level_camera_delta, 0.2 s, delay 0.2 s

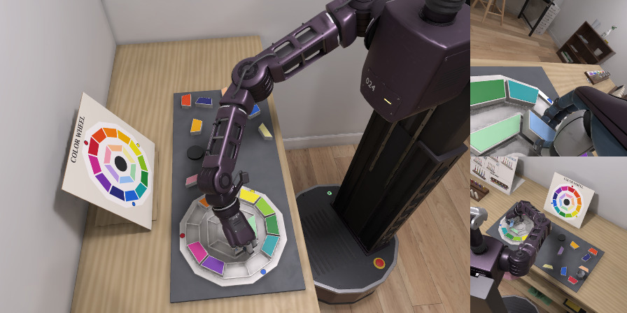R 9 845 349, 0 100 0, 56 0 -83, 17, tips 12 24 104, 19 54 105, 5 54 105, -8 35 47, -19 35 42. Base. Camera 893, -1 81 59, 100 2 0

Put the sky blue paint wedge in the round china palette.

R500512500500500500485t501512496i499494498m500495498r500500500l500500500 B500500500
